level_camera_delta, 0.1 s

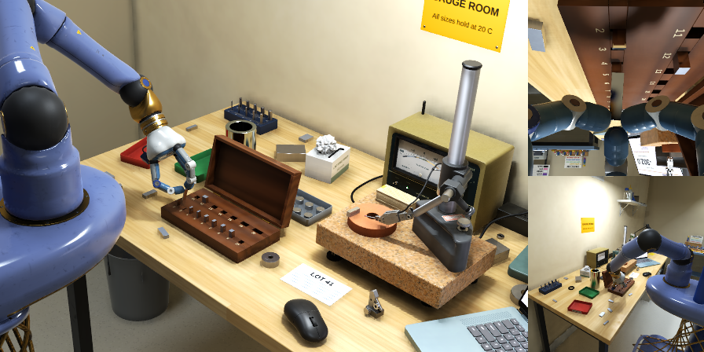R -142 859 1479, 49 73 -47, 87 -34 37, 8, tips 0 -13 133, 11 7 133, -8 5 131. Base. Camera 942, 2 48 87, 100 -3 0

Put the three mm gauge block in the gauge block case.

R500512500500500500497t500502499i498497498m499500500 B500500500
